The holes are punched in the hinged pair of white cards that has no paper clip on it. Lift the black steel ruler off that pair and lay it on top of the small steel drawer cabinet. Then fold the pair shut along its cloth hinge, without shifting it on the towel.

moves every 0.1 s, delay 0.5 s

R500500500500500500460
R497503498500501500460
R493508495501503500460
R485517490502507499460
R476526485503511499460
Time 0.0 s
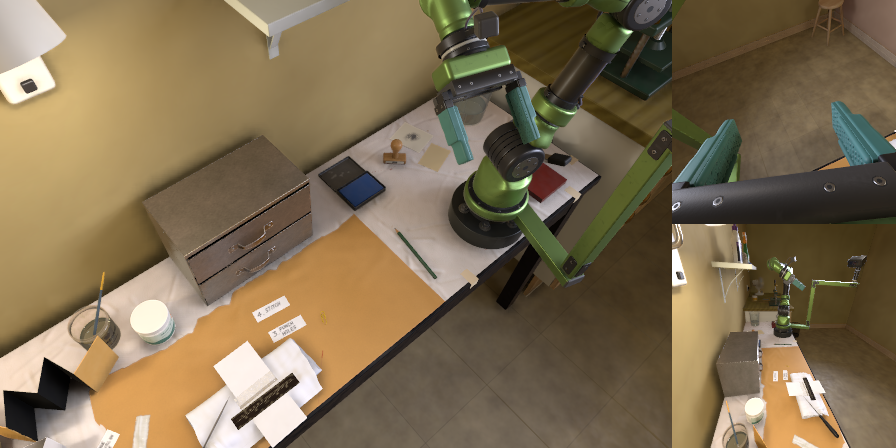C555 R552626366532552421408499462094e609606426

R469534480504514499471
R466538478505516499500
R464540477505517499500
R464540477505518499500
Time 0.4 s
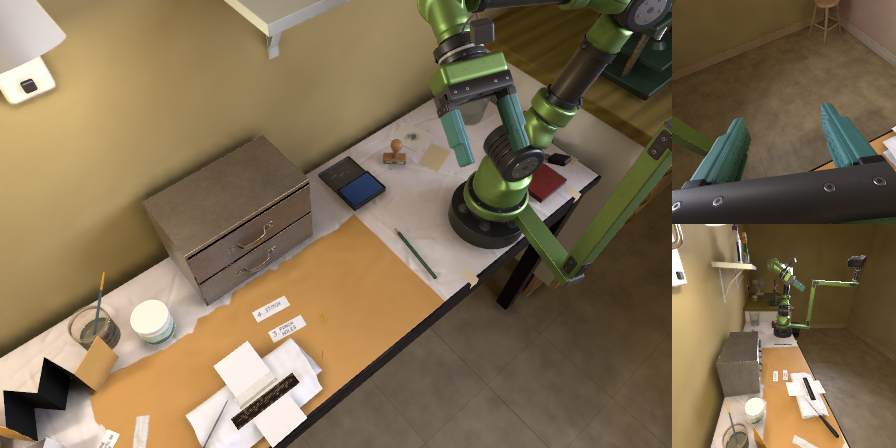C555 R550628364530553421407500465067e609605425

R464540478505518499500
R463540478505518499500
R463540478505517499500
R464540478505517499500
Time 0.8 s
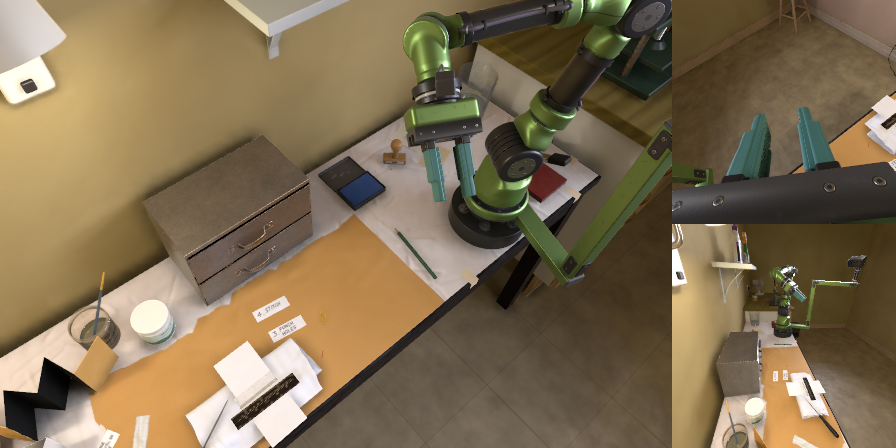C555 R537642356515558420401503484031e605603419

R464540478505518499500
R464540478505518499500
R464539478505517499500
R464539478505517500500
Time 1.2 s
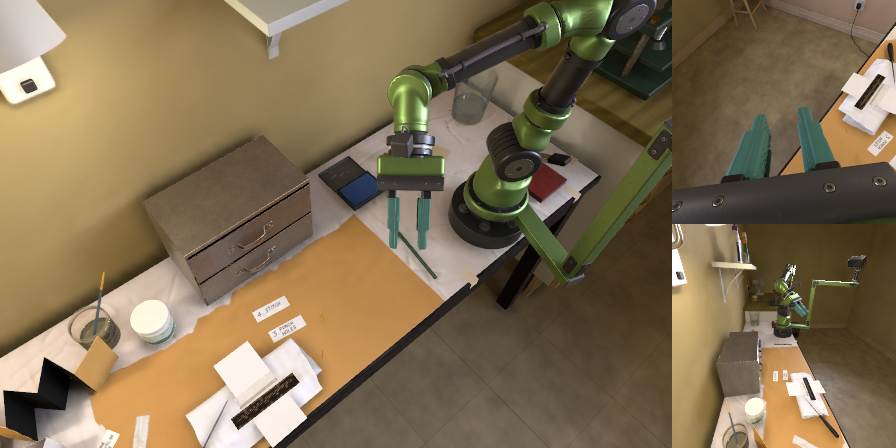C555 R521660346496563423401506510031e596601414

R465539478505517500500
R465539479505517499500
R464540479505517499500
R465540478505517499500
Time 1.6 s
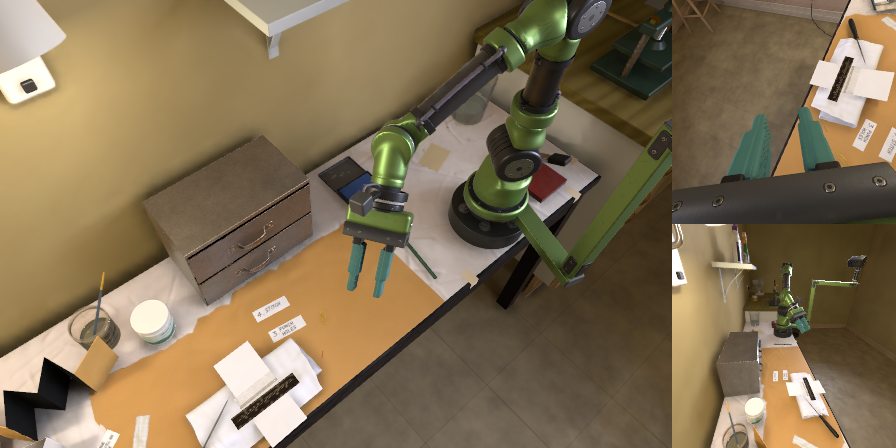C555 R506677337479569431406506534031e579600412

R467538479505517500500
R469535481504516500500
R475528485503512500500
R482518489503508500500
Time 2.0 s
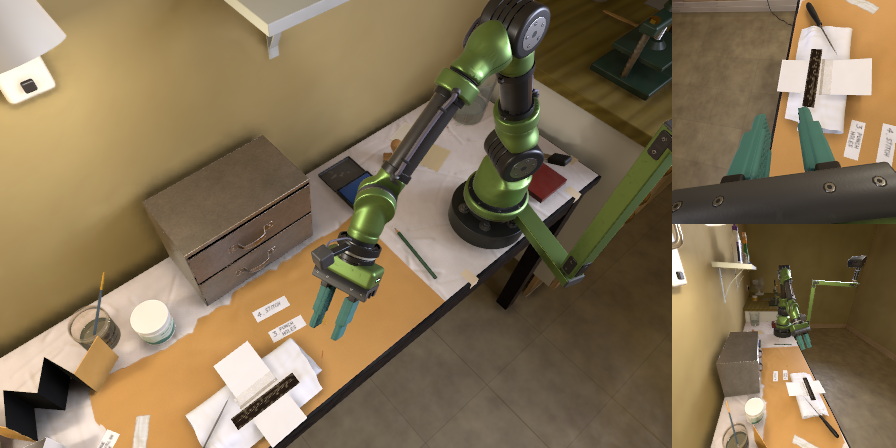C555 R491694328465575443418505557031e558604406

R490509494502505500500
hold
hold
hold
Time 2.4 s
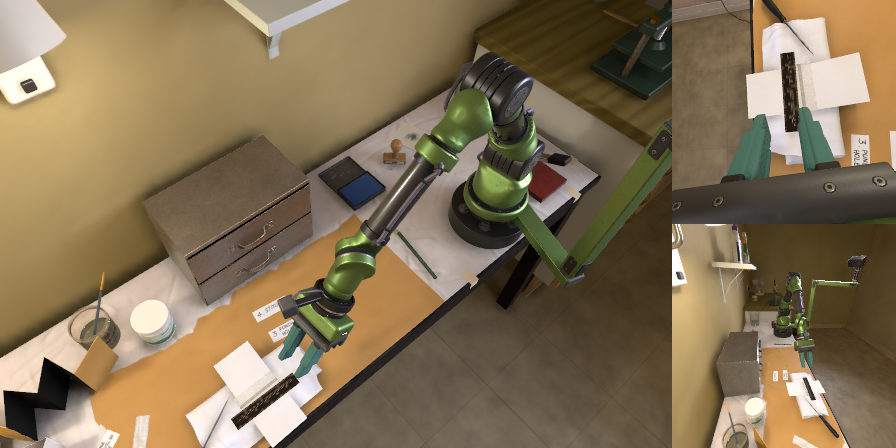C555 R477710320455579458433502574031e551614384

R500501500
R500506500
R500512500
R500519500
